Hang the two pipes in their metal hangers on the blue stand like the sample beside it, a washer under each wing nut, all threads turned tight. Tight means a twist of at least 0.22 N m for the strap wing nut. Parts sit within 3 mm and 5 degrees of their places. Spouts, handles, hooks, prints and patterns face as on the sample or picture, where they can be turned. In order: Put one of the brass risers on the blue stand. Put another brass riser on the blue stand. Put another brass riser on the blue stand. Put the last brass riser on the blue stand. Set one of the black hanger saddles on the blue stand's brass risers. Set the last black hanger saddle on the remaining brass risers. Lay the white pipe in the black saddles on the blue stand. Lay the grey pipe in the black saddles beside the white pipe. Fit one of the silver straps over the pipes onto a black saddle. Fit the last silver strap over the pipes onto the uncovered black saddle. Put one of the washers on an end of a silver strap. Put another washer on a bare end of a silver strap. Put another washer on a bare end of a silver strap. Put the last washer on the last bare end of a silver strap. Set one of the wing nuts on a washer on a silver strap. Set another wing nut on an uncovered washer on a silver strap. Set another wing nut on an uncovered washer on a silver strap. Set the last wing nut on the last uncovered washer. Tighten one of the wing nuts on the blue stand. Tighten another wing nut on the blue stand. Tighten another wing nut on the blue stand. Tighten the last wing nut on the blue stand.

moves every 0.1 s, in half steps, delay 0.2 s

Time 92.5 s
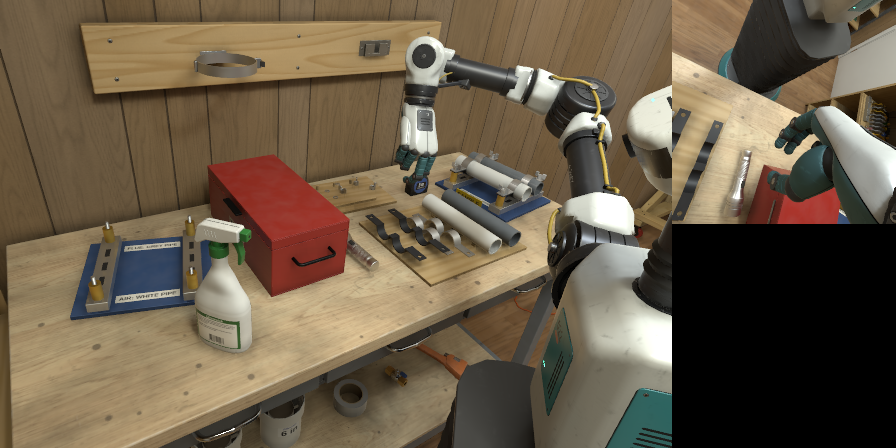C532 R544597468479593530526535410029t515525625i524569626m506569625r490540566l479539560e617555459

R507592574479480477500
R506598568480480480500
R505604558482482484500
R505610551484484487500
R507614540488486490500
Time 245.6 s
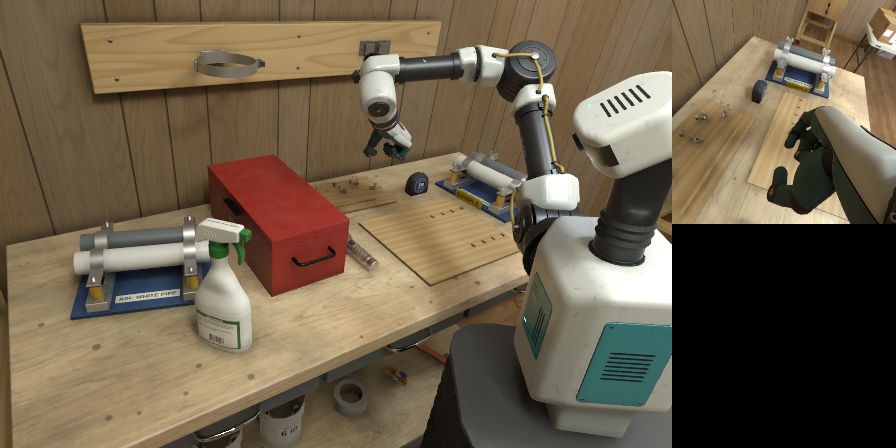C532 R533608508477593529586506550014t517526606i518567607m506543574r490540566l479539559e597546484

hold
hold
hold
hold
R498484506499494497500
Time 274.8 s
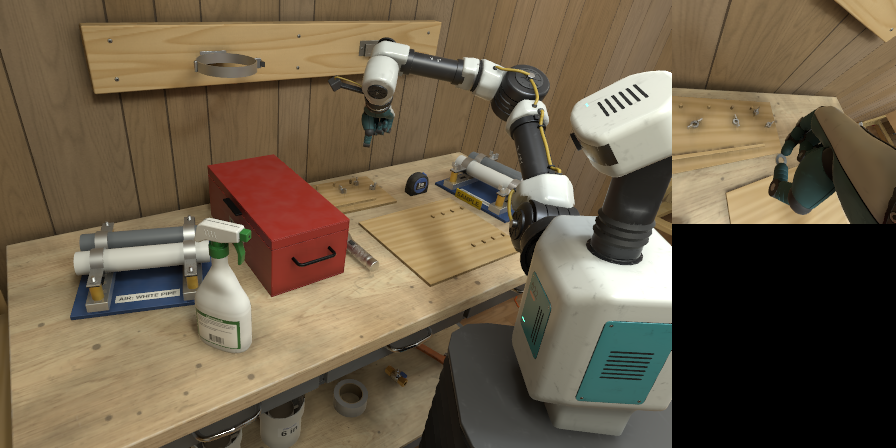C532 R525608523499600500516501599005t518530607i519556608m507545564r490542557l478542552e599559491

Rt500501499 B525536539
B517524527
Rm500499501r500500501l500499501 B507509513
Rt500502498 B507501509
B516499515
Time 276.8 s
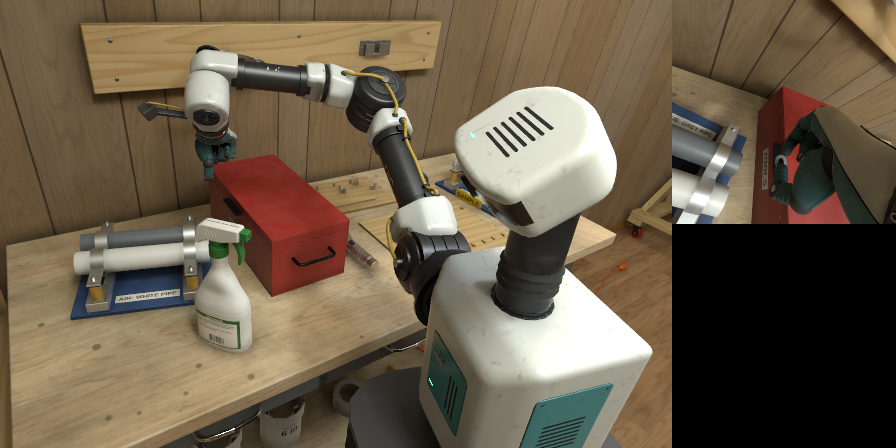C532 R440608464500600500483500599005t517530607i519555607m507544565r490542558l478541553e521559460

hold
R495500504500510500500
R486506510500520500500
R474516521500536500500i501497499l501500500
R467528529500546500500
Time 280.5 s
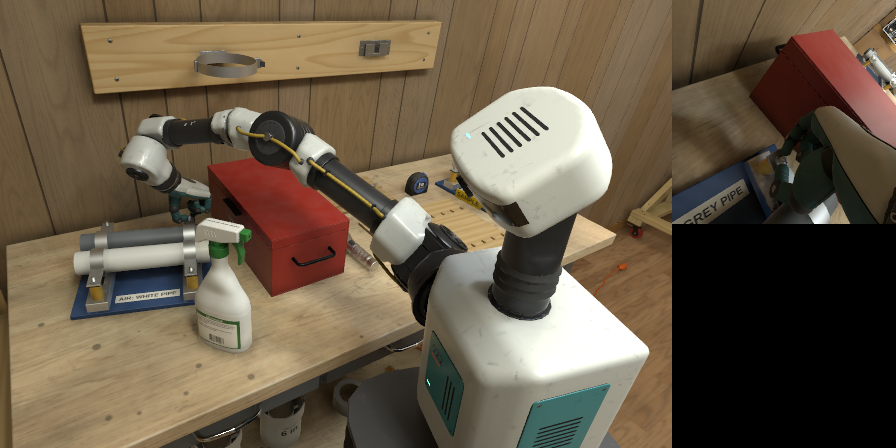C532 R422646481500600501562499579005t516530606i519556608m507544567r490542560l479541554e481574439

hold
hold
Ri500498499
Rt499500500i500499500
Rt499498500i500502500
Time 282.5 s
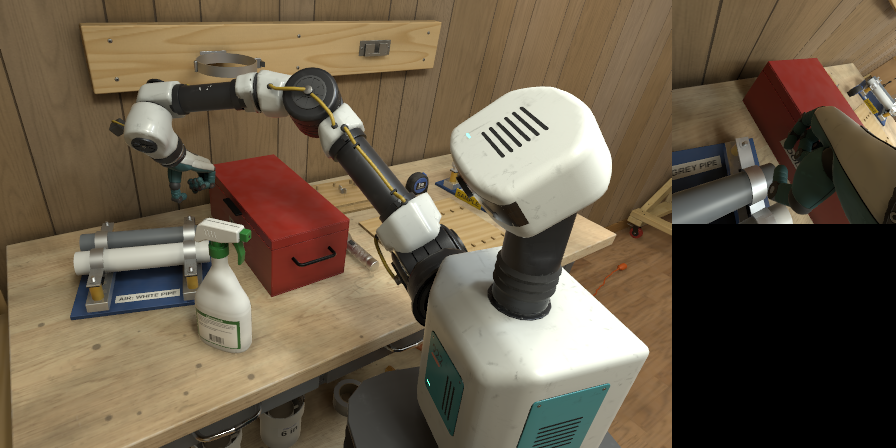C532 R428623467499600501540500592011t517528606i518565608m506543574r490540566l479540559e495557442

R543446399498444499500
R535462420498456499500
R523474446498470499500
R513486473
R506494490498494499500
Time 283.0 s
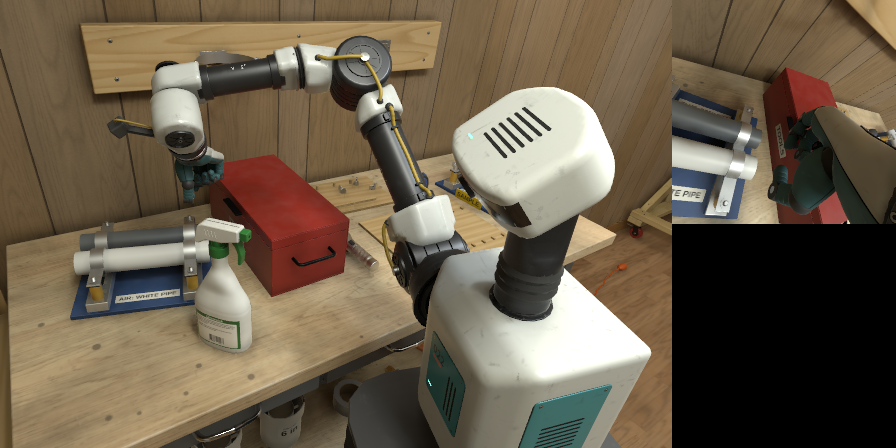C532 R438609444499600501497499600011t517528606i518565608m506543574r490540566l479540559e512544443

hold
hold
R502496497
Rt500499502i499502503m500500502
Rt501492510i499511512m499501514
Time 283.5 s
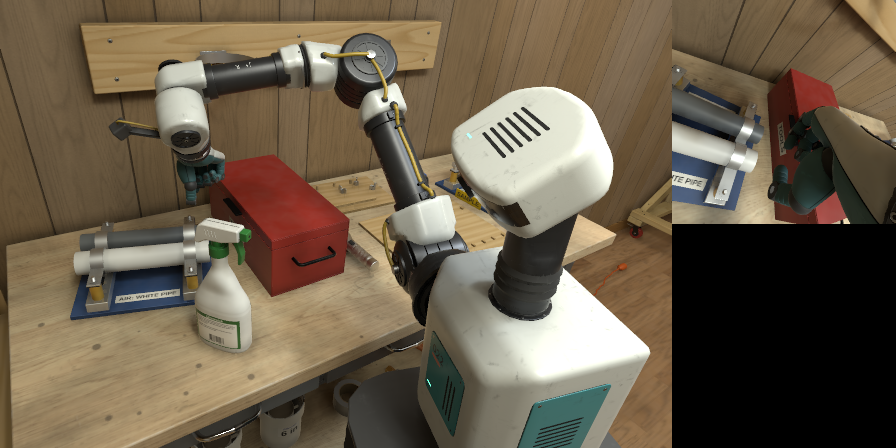C532 R439609443500600500492500600011t517528606i518565608m506543574r490540566l479540559e514543443

Rt500478517i500524517m499512534
R503496499t499468514i504533512m499542546
Rt500470506i504526503m501555534
Rt498482500i504510500m501547515
Rt498492499i504504499m501526502
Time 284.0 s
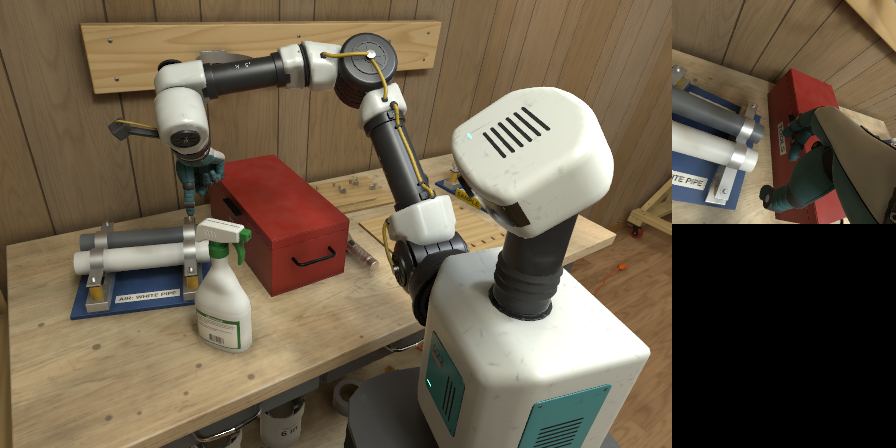C532 R438609442500600500492500600068t517501624i519598626m505569619r490540566l479540559e514543443

hold
hold
hold
B497499496
B490495486
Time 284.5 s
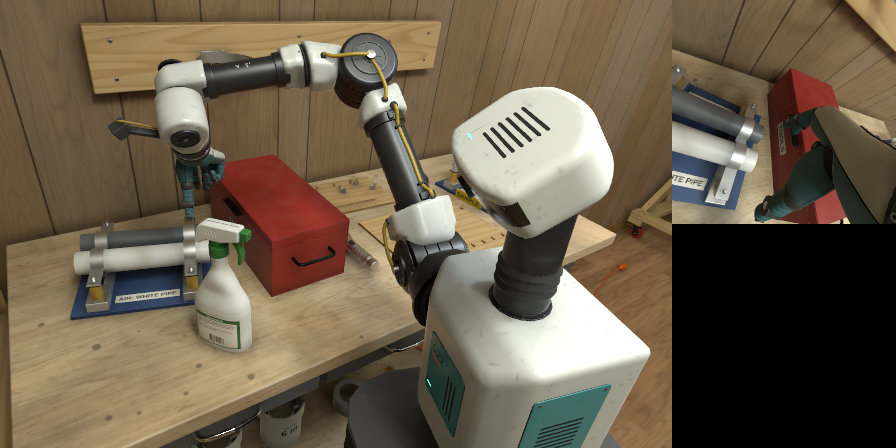C532 R439609442500600500492500600096t515488623i524606624m506606626r490540566l479540559e514543443

B480490473
B471486460
B463483450
B458481442
B456481440
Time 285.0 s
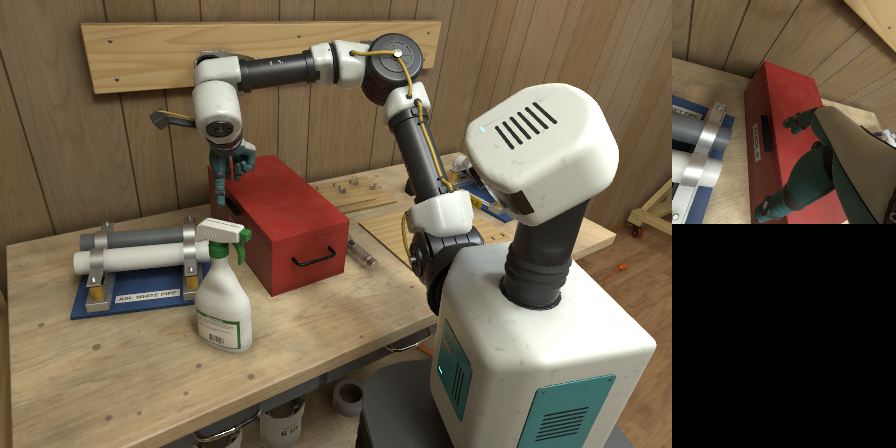C532 R455609460500600500501500600096t515488623i524606624m506606626r490540566l479540559e528543453

B458481441
B460482445
B467485454
B474488464
B484492477
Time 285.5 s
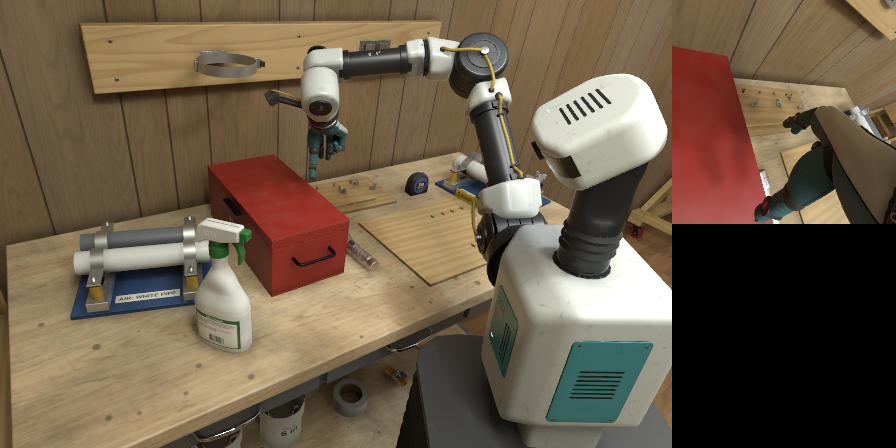C532 R500609494500600500522500598096t515488623i524606624m506606626r490540566l479540559e569543471

hold
hold
hold
hold
hold
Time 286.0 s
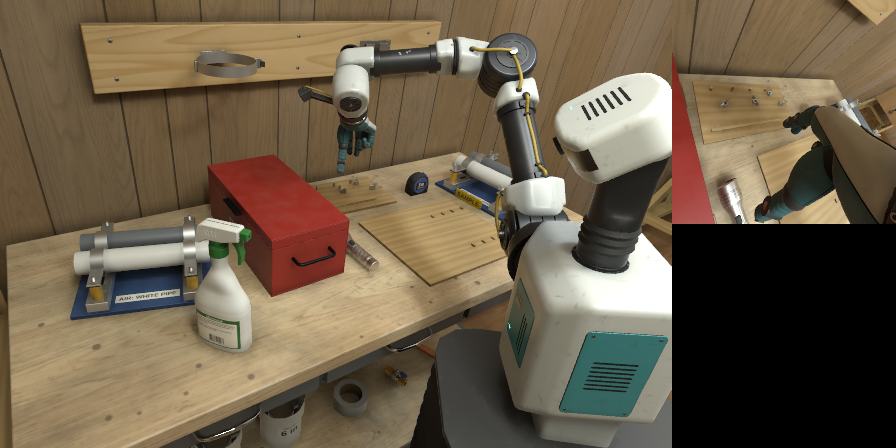C532 R513609501500600500527500596096t515488623i524606624m506606626r490540566l479540559e584542475

hold
hold
hold
hold
hold
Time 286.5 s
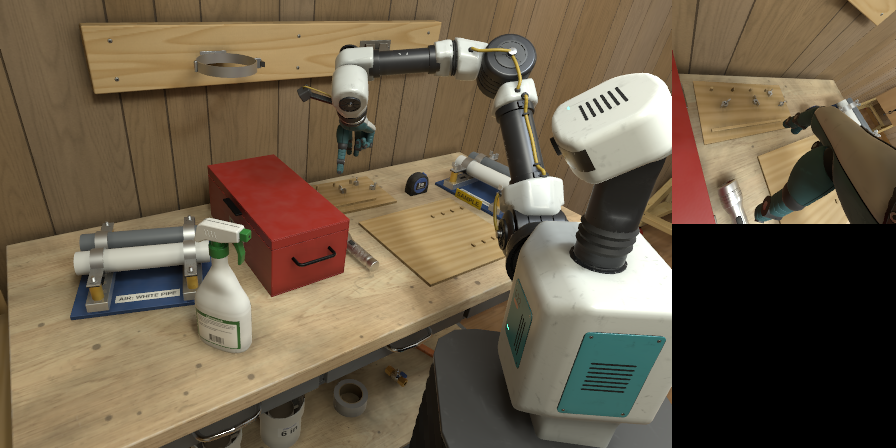C532 R513609502500600500527500596096t515488623i524606624m506606626r490540566l479540559e584543476

hold
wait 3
R502498516500502500500t500512501i500493501m500493499
R504502538500504500500t500517501i500488501m500488499
R504514572500508500500t500515501i500487500m500488500
R505528599500512500500t499514500i500489499m500487500
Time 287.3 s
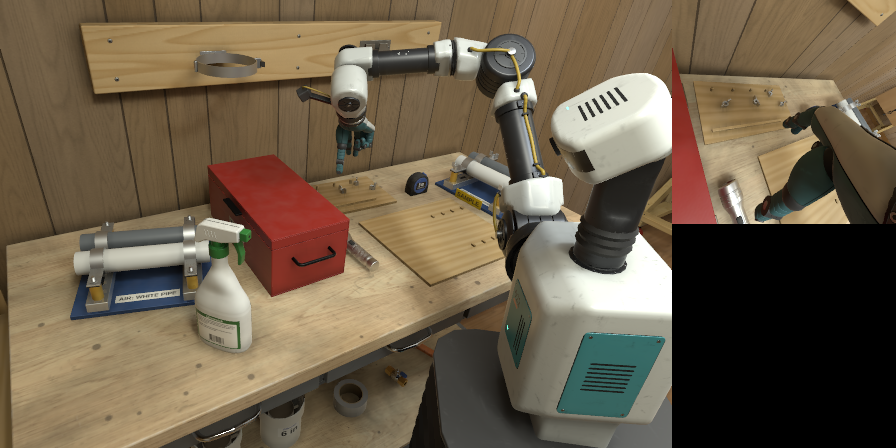C532 R513609502500600500527500596096t515491624i524603625m506604625r490540566l479540559e584543476

R505544618500514500500t499514500i500488500m500487500
R507556626502514501500t500513500i500487500m500488500
R507564626503514499500t500511500i500487500m500488500
R506572623503516499500t500509500i500488500m500488500
R506580616503514499500t500499500i500499500m500499500
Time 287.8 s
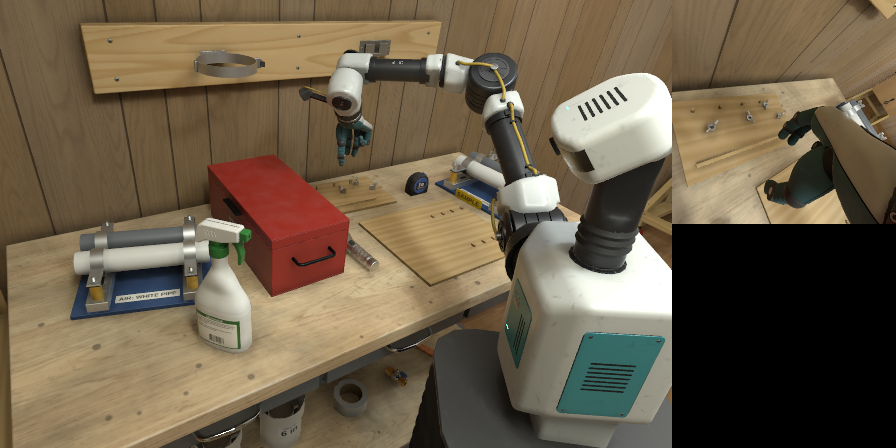C532 R514617526500600499536501593051t515516624i524582625m506583625r490540566l479540559e582555485

R504590608502512501500t501506499i500497500m500497500r500500499l500500499
R505596589502510501500t501500500i500499500m500499500r500500501l500499500
R505598570503508502500t501509498i499494499m500494499r500500499l500500499
R503582540t499500500i500497500m500496500r500500501l500500501
R501558517502502501500t500505500i500498500m500498500r500500499l501500500
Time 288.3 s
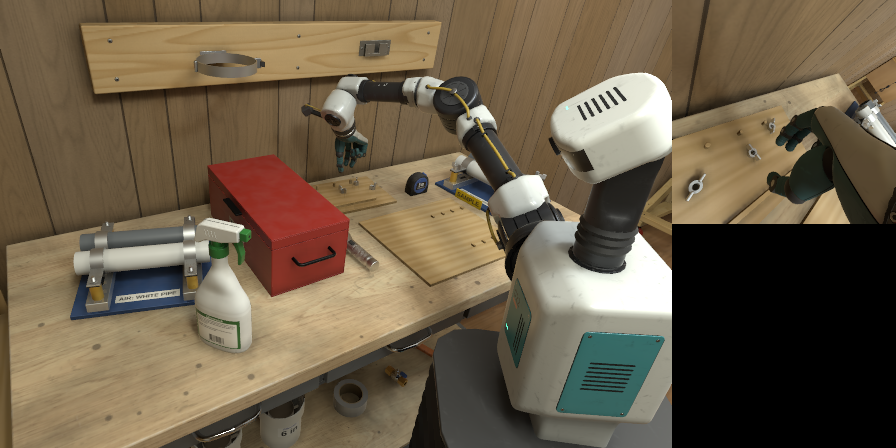C532 R515638554501600499546501589034t515524624i524572625m506573625r490540566l479539559e569569489

R501528503t499497501m500499501r500500501l500500501
R502508497t500505499i500498499m500497499r500500499l500500499
Rt500497500i500500501m500499500r500500501l500500501
hold
Rt500496501i500501501
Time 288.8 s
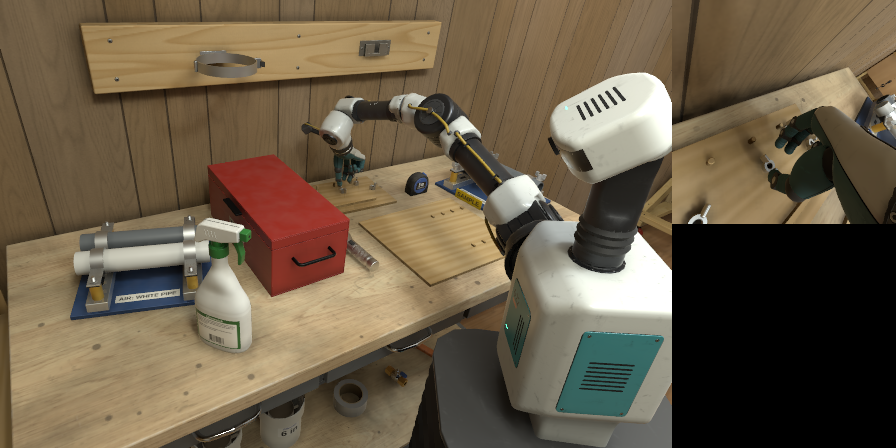C532 R515651560500600500548500588027t515527624i523568625m506569625r490540566l479539559e563576490

R502504497502502501500
R502518497502504501500l500500499
R503530495r500500499
R503530495500502500500
R503520495
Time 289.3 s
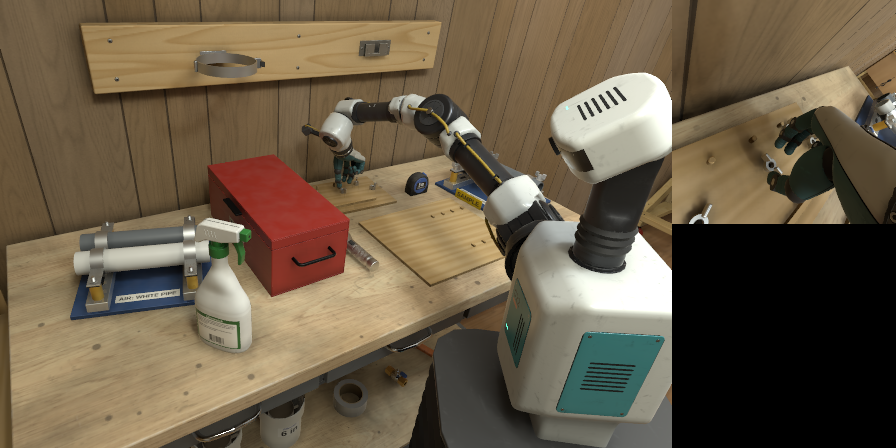C532 R515653560500600500549500587030t515524624i523569626m506569625r490540567l479539560e562577490

hold
R504498498
hold
Rt500505500i500494499m500496500
hold
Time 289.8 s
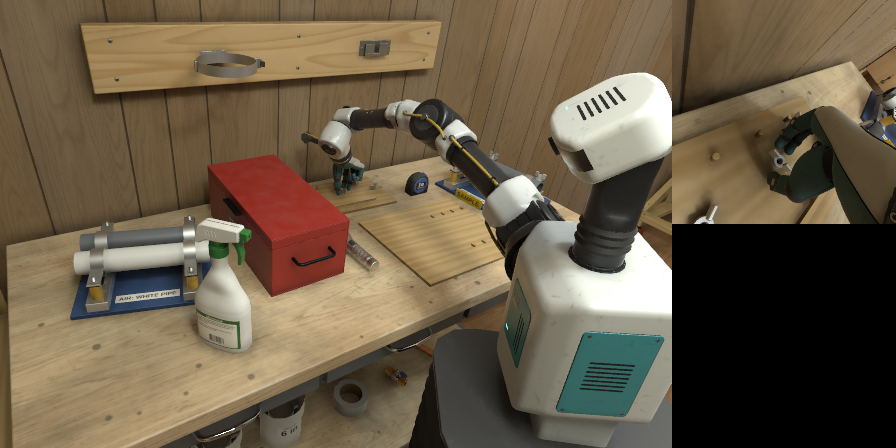C532 R515658560500600500550500587030t515524624i523569626m506569625r490540566l479539559e561579490

Rt500505500i500494500m500495500
Rt500505500i500496500m500495500
Rt500504500i500496500m500495500
Rt500505500i500495500m500495500
Rt500505500i500496500m500495500
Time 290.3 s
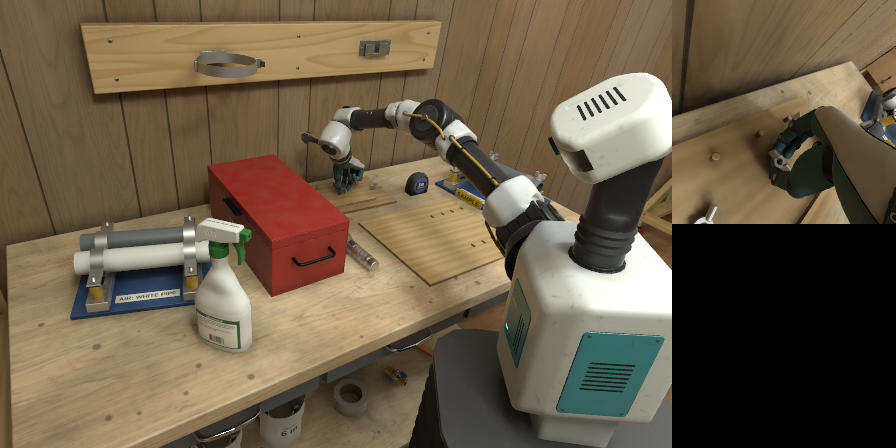C532 R515658560500600500550500587016t515531625i524561625m506562625r490540566l479539559e561579490

Rt500505500i500495500m500495500
Rt500500499i500500499m500498500
Rt500508497i499496498m500498498
Rt501515495i499494498m500496497r500500497l501500498
hold
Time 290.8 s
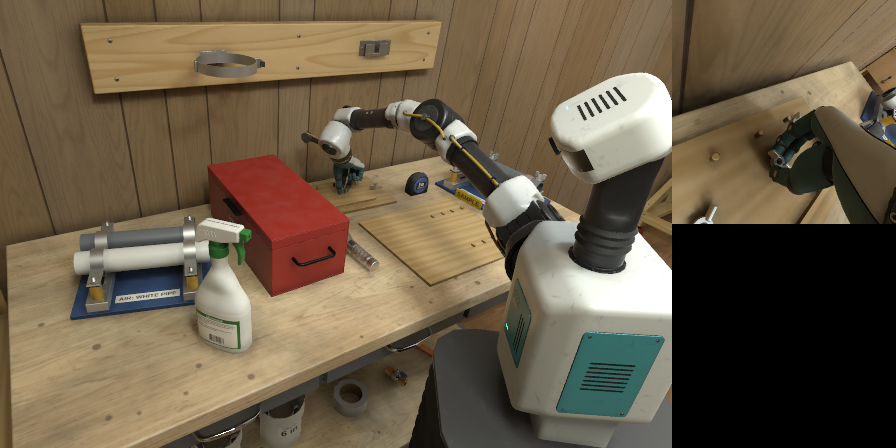C532 R515658560500600500550500587011t515532625i524558625m506557626r490540566l479539559e561579490

Rt502513496m500495498r500500497l501500497
Ri498493498r500500497
Rt502512497r500500497l501500498
Rr500500497l500500498
hold
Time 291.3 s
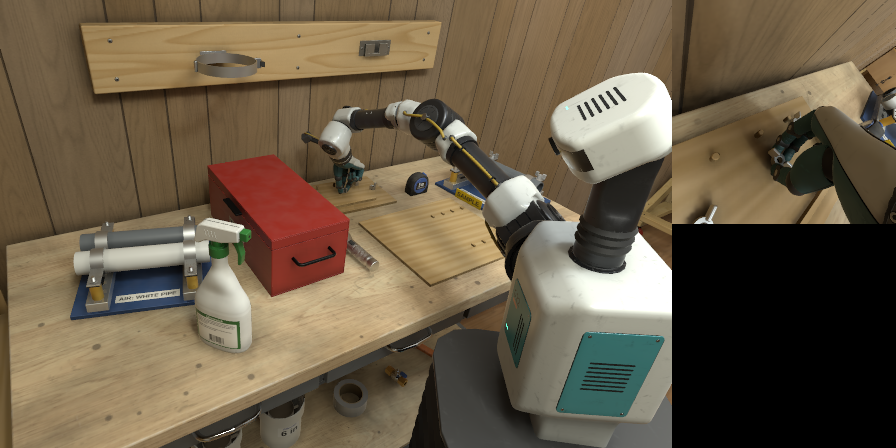C532 R515658560500600500550500587008t515535624i524558626m506558625r490540562l479539556e561579490

R502494497t502512496r500501497l500500498
R503476495
R503454492502502501500i499493497l500501498
R506422483502504504500
R510398470504508505500r499501499
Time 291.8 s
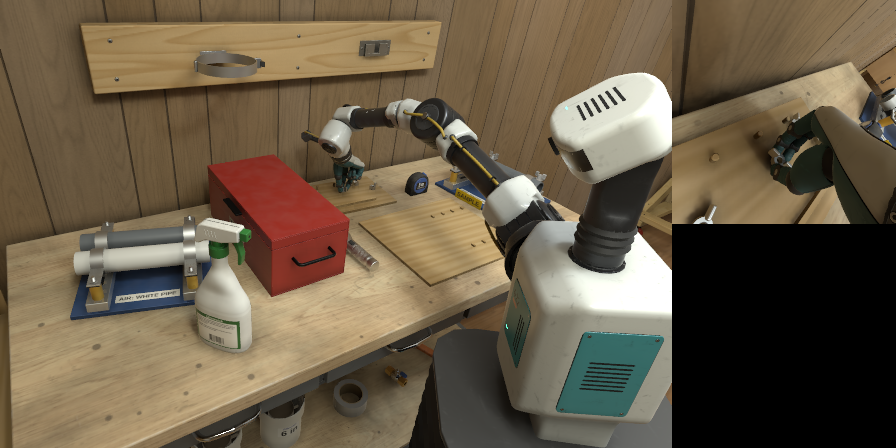C532 R515656560500600500550500587008t515535624i524558626m506558625r491540558l479539553e561579490

R515384448507516507500
R518384428512522510500t502513495i498492497m500494497r500501499l500501499
R521390411516528513500t502515495i498491497m500493497r500501499
R523398401516532515500t502517495m499492497l500501499
R525408390517534518500r500502499
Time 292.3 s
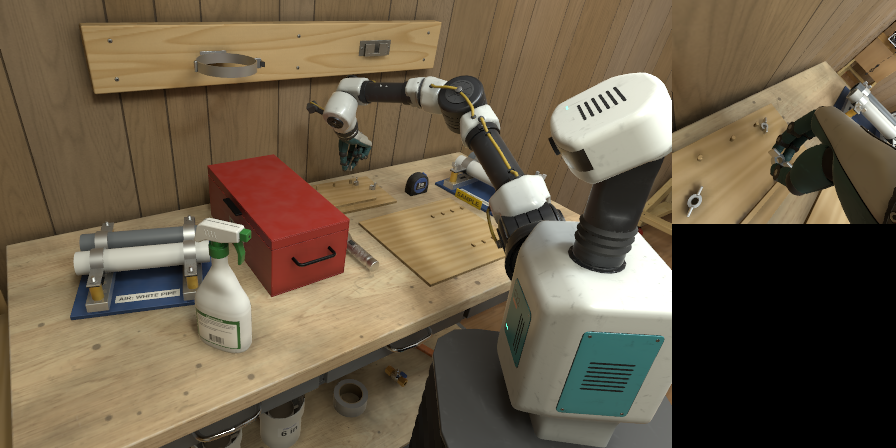C532 R517632549494600507560498580008t515535624i524558625m506558625r490541557l478541551e573566490

R526418386518534521500
R528428387515534521500i498490496
R524440396513532520500
R520456418509526515500
R514472442507518512500
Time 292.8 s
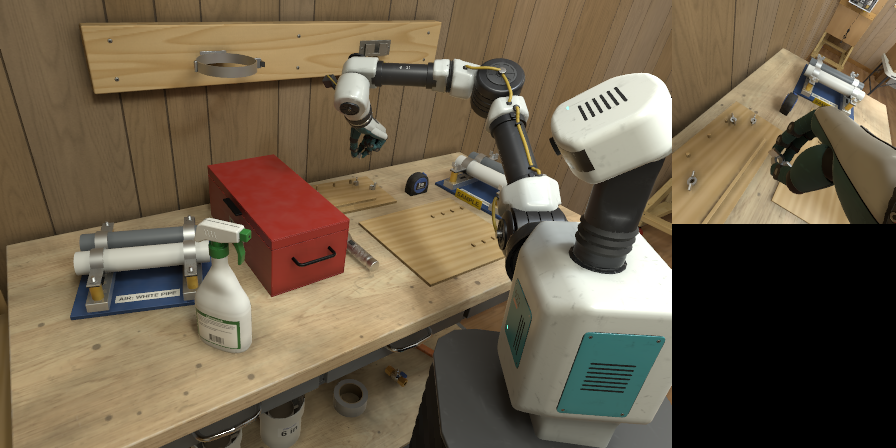C532 R522612525482595525580500561007t515535625i524558625m505557625r490543556l478542551e587556487

R508486469
Rt503514495i498492497m500494497
R500498496t502512496i498493498m500496498
hold
Rt502512496
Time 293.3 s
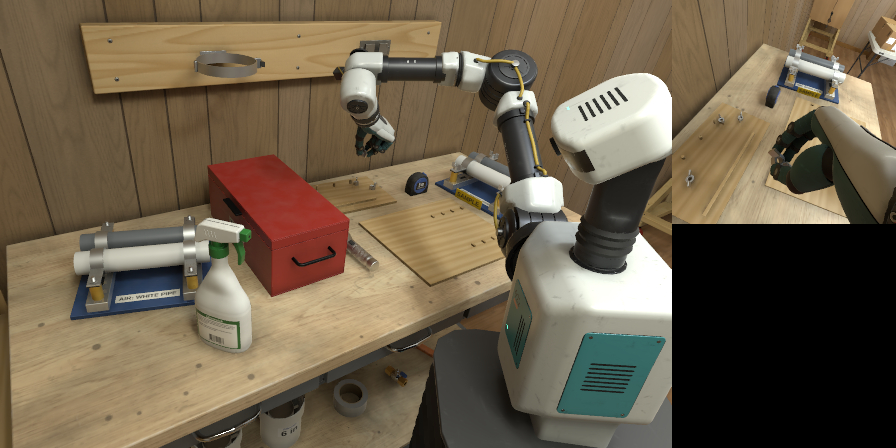C532 R524607515478593531585503552008t515535625i524558625m506557625r490543556l478542551e590551484

hold
B501501501
B505508509
B514520522
B522533536
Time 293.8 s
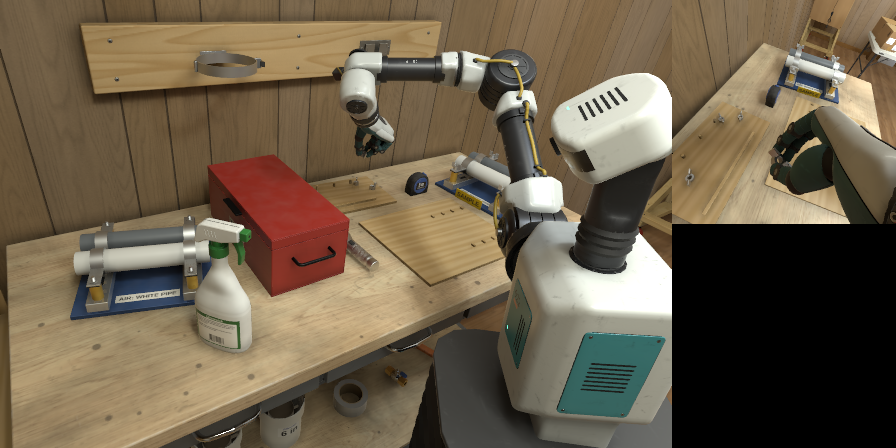C532 R524608515478593531585503552008t515535624i523558626m506557625r490543556l478542551e589551483

B527541544
B528543546
B525536539
B517524527
B507510513
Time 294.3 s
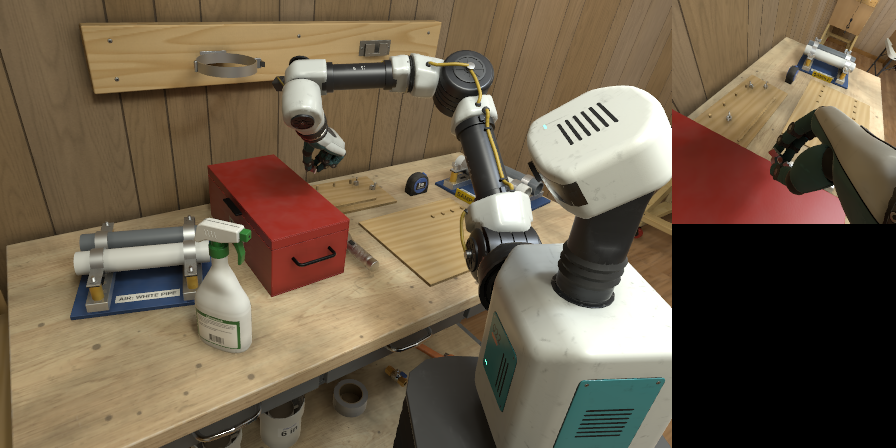C532 R490607484475593528577502564008t515535624i523558626m506557625r490543556l478542551e563550465

B507501508
B515498514
Rt501511497i499492497 B528500525
B536502533
B541503537
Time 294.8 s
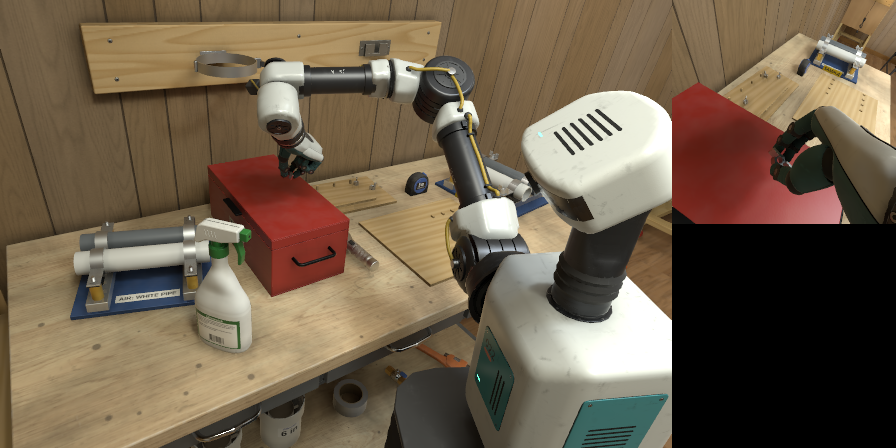C532 R478608477472593525573504568008t515535624i523558626m506557625r490543556l478542551e549552458

B541503538
B536502533
B528501525
B517501515
R510494499499500502500
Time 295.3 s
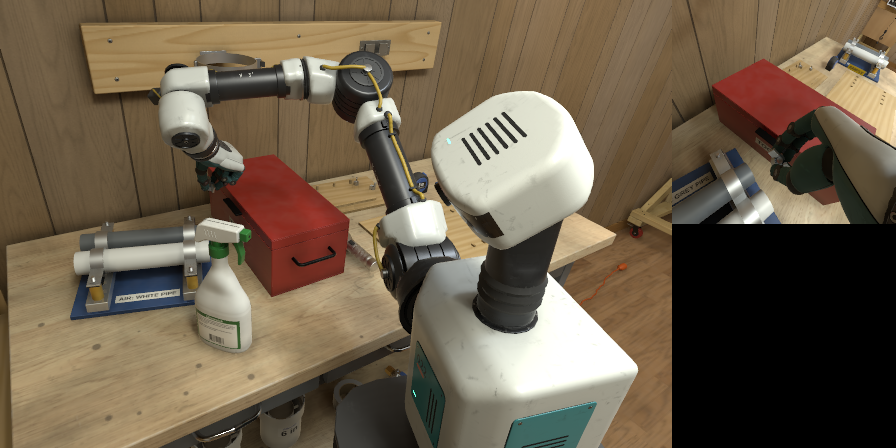C532 R440608456470593522564502577008t515534625i524557625m506557625r490543556l478542551e516551449

hold
hold
hold
hold
hold
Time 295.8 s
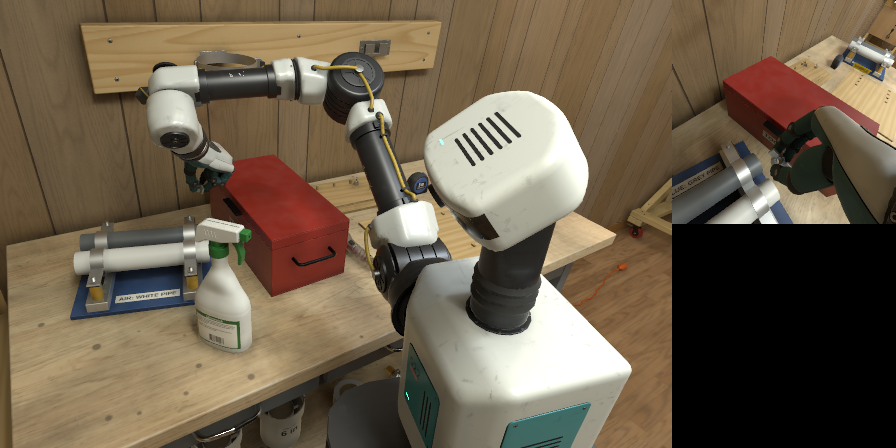C532 R438607454469593521563504578008t515534625i524557625m506557625r490543556l478542551e510551447

hold
hold
hold
R501500487495508497500
R498508473488516492500
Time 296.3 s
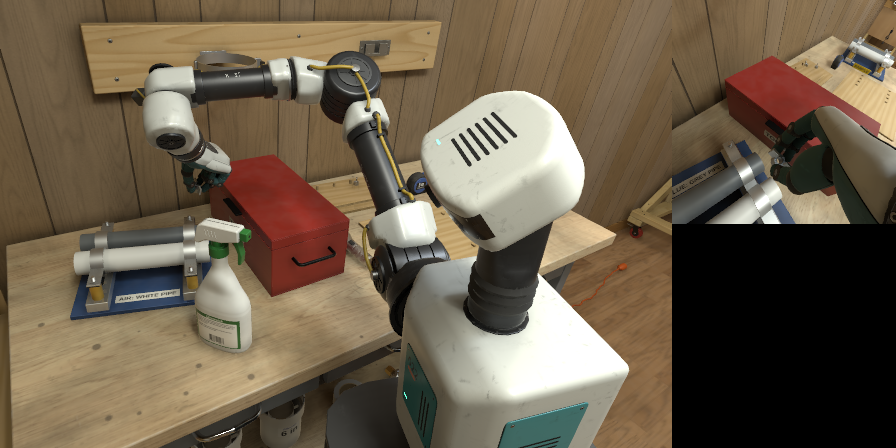C532 R436608454469593521563503578008t515534625i524557625m506557625r490543556l478542551e509551447

R496524455480528487500
R495540442474538481500t502513496
R494560432470546476500t502515495i498492497m500494497
R493576429471550474500t502516495i498491497
R494588439476544478500t503517494i498490496m500493497
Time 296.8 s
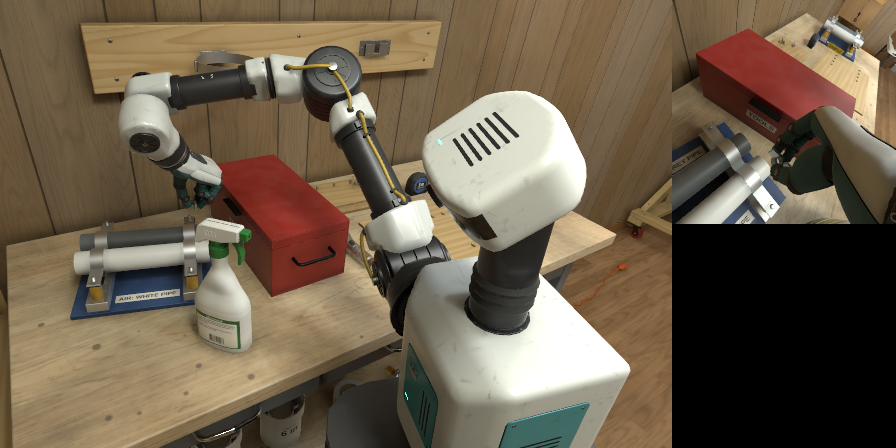C532 R436614445482598513578506563008t515534625i524558625m506557625r490543556l478542551e501548440

R497588453483532482500
R501570472490518489500
R504548486494510494500
R504522493
hold
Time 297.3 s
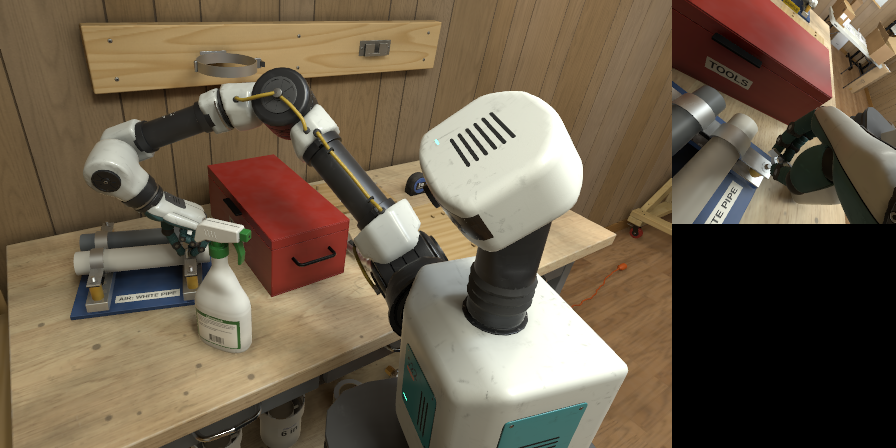C532 R435634433500600501592500538007t515535624i524558625m506557625r490543556l478542551e484556432

R504498498
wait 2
R503506499503500499500
R504514498
R505516496
R502512497
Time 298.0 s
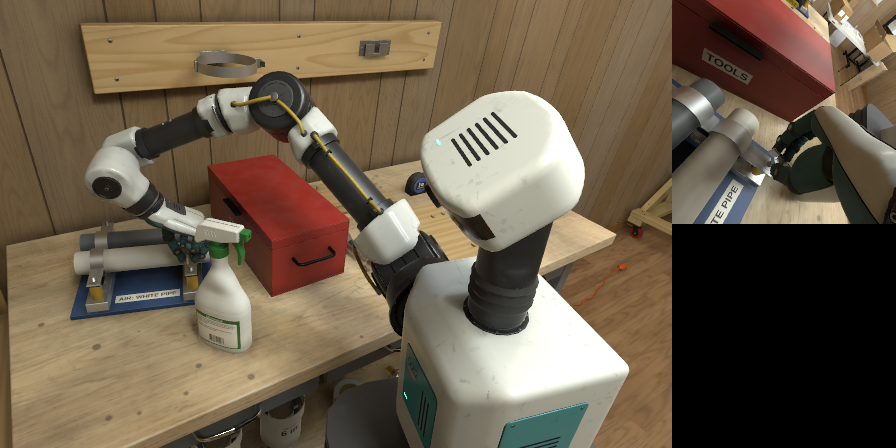C532 R435636433500600500593500537007t515535624i524558625m506557625r490543556l478542551e482557432

R504510498
R503510499
R503506499501510498500
R503500499501522498500
R503498499500538500500
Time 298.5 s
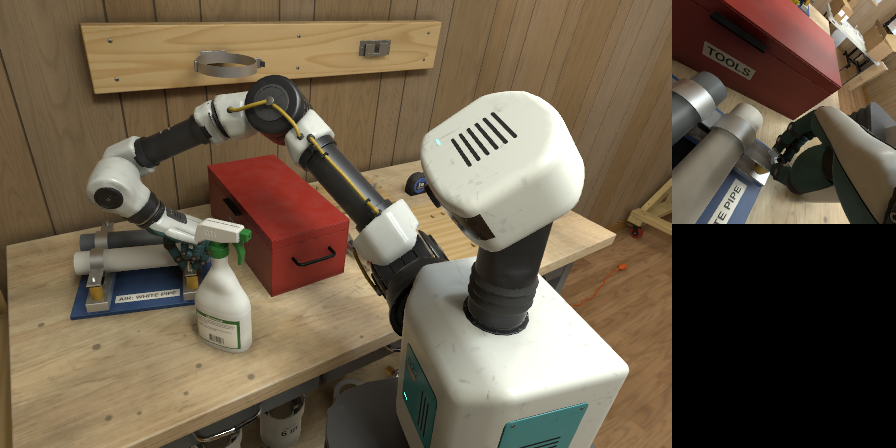C532 R435640432501600501593499537007t515535624i524558625m506557625r490543556l478542551e481559432

R503500499500550500500
R503500499500562500500
R503498499500566500500
R503498499500564500500
R503498499500560500500
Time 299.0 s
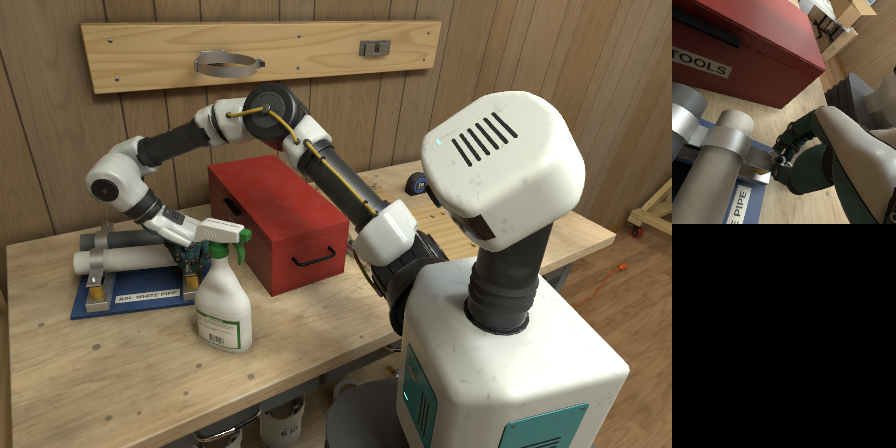C532 R435641432502600501600498505007t514535624i524557625m506557625r490543556l478542551e480563434

R503498499502546501500
R503498499502532501500
R503498499500516500500
hold
hold
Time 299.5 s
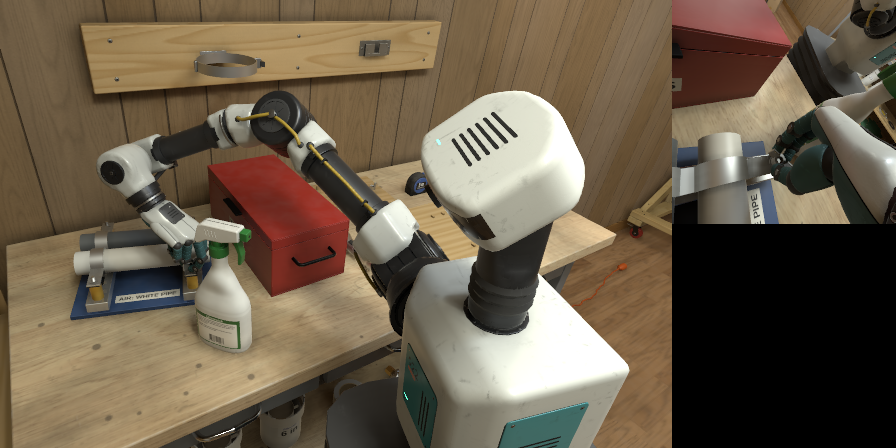C532 R435641432502600501593498463007t514535624i524557625m506557625r490543556l478542551e482567440

Rt503513496i498493497m500494497
Rt501504499i499498499m500498499
Rt500499500i500501500m500501500
Rt500497500i500503500m500503500
Rt500495500i500505500m500505500
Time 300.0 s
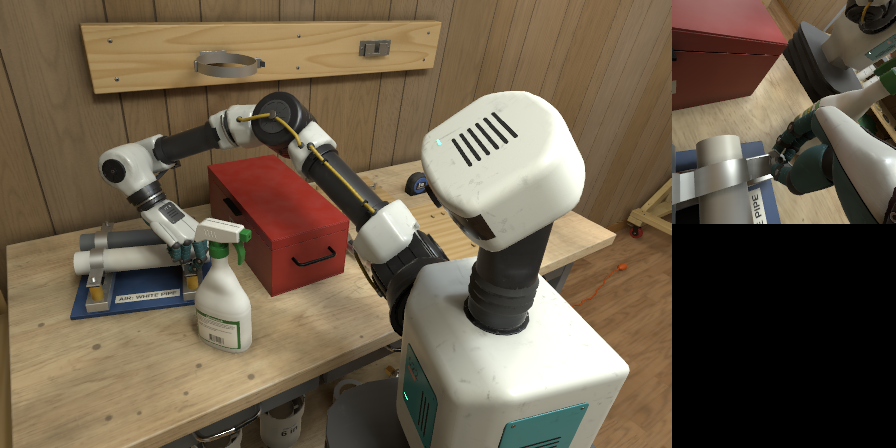C532 R435641432502600500592498461009t514534624i524558625m506558625r490543556l478542551e482568440

Rt501490500i500511500m500512500r500498504l500499504
Rt501492500m500510500l500499503
Rt501496500m500505500r500498507l501498505
Ri500501500r500499504l500500503
Rr500500504l500501503
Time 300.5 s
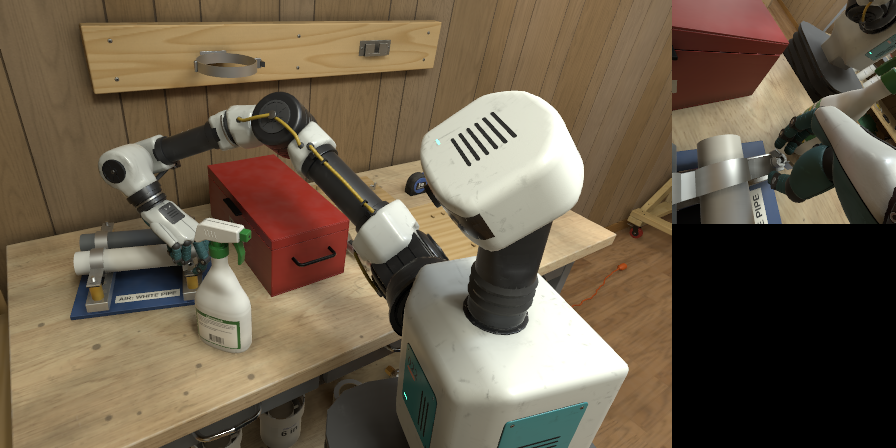C532 R435641433502600500592498461030t515524624i524569625m506570625r490541559l478540554e482568440

R501494498r500500502l500500502
R503476499r500500502
R504454498501498503500r500500502
R506430499500484504500l501500501
R507420500498468506500r500499501
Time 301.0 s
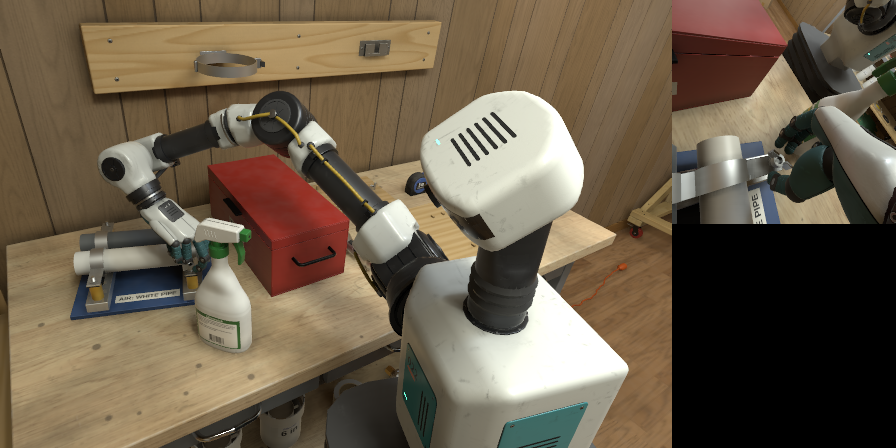C532 R435639433502600500592498461030t515524624i524569625m506569625r490541565l478540558e482567440

R509420504497450508500l500500501
R510430506497436508500l500499501
R512440508497428508500
R511448509498424506500
R512454510500422504500
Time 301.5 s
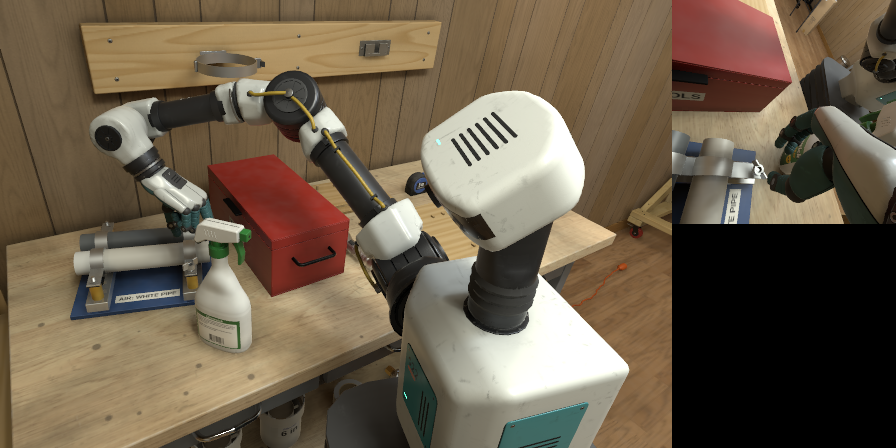C532 R436622434496600498600504496030t515524624i524569625m506569625r490540566l479539559e487558438

R513458513501422503500
R513462513504424500500
R515466514506424499500
R515470514507428497500
R514474516508434495500
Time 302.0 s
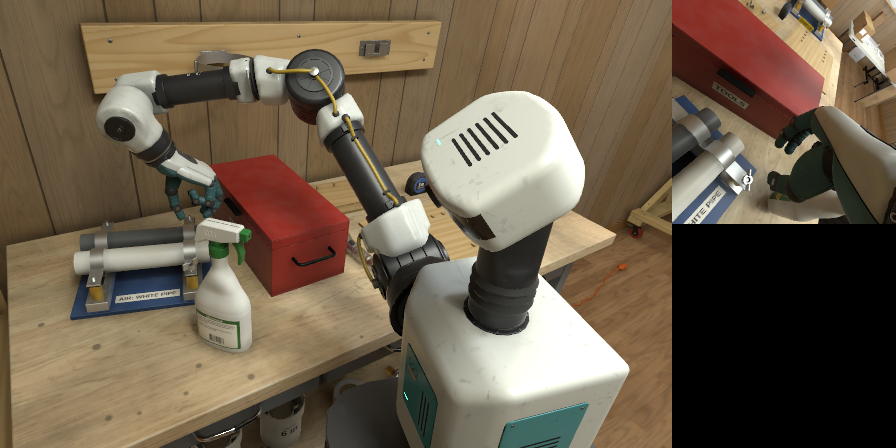C532 R439612437496600496582506557030t515524624i524569625m506569625r490540566l479539560e495549436

R511478512508450495500
R507484507507464497500
hold
R503496499
R504498498500500500500
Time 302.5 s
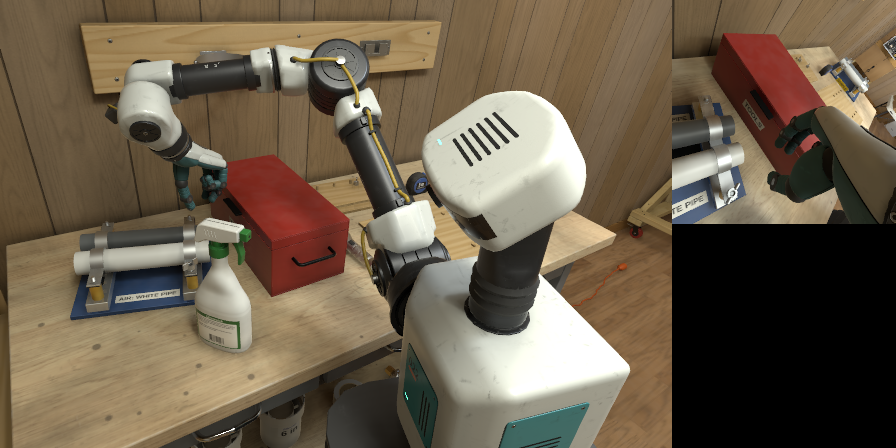C532 R441607440500600500550500587030t515524624i524569625m506569625r490540566l479539560e503545438

hold
hold
B499500500
B494498500
R503496499 B488496500
B481494500
